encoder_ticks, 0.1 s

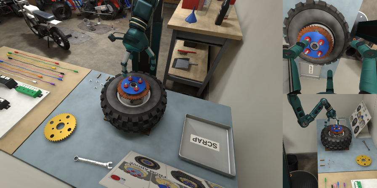R joints -17 7 126 -26 -100 -150, 422 56 256, 0 0 -100, -90 43 0, 127, tips 0 -73 153, 62 36 153, -62 36 153. Torso joints 835. Base. Camera 868 174 615, -63 -13 -77, -22 98 1
1851,2125,3485,1749,906,344,127,0,-73,153,62,36,153,-62,36,153,835,0,0,2048

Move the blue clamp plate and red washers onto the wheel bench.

1846,2116,3502,1744,902,345,128,0,-72,153,62,36,152,-62,36,153,835,41,0,2048
